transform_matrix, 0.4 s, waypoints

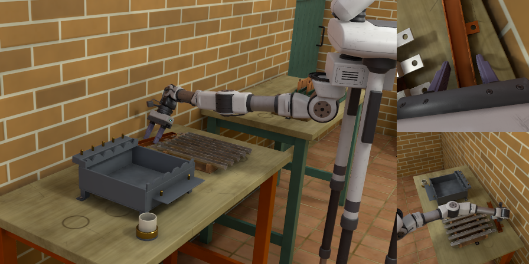R 912 -248 20, 32 44 -84, 81 -59 0, 52. Base. Camera 492 1777 792, 10 -94 -33, -99 -13 6
matrix: 0.489 0.810 0.323 0.912 0.677 -0.586 0.445 -0.248 0.550 0.002 -0.835 0.020; gripper: 0.052
base: 0.000 0.000 0.000

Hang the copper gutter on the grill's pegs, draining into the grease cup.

matrix: 0.499 0.804 0.324 0.912 0.669 -0.595 0.445 -0.249 0.551 -0.005 -0.835 0.020; gripper: 0.025
base: 0.000 -0.001 0.001
